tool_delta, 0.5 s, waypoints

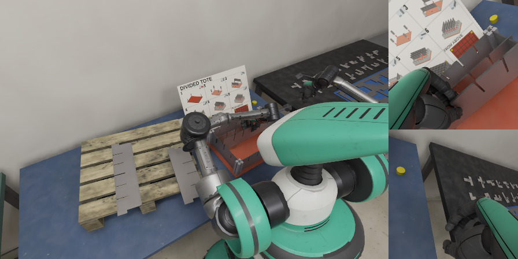R 540 659 829, 0 100 -6, 20 6 98, 13, tips 15 33 124, 23 61 125, 7 61 125, -10 40 66, -22 40 59. L 277 738 716, 2 100 0, 39 0 -92, 0, tips 15 -39 124, 21 -53 126, 4 -52 124, -12 -49 121, -28 -51 110. Base. Camera 858, 0 72 69, 100 1 0

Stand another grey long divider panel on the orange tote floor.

R500500500t500500500i500500499m500500500r500500500l500500500 L500501515500500500500t499491497i499506497m500501499r500502499l500500500 B500500500
